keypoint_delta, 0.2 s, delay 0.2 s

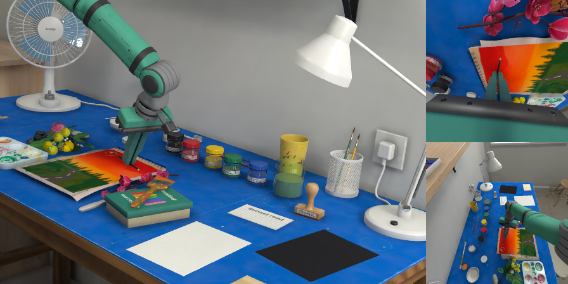R -171 575 1729, -27 87 42, -84 0 -55, 4. Camera 602, 2 29 96, 100 -8 0

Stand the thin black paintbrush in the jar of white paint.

R499500503496501497504501502
